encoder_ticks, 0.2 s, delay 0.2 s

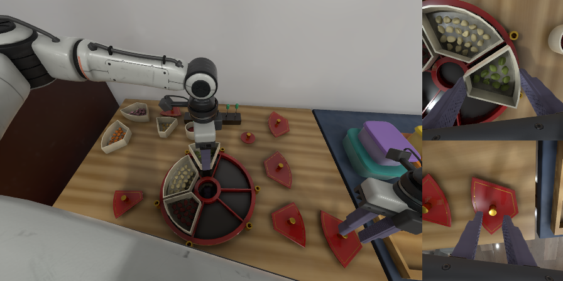R joints 78 75 -89 126 -90 89 59, 297 -307 825, -19 3 -98, -14 -99 0, 34. L joints 95 32 -102 108 91 -80 5, 418 109 850, 0 0 -100, 94 33 0, 88. Torso joints 316. Base. Head 14 52. Camera 143 19 1278, 60 15 -78, 25 -97 0
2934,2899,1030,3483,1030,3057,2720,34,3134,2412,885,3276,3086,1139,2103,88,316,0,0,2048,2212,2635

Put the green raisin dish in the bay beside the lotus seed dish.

2935,2898,1030,3484,1029,3057,2721,34,3108,2409,872,3273,3058,1158,2108,77,316,0,0,2048,2212,2634
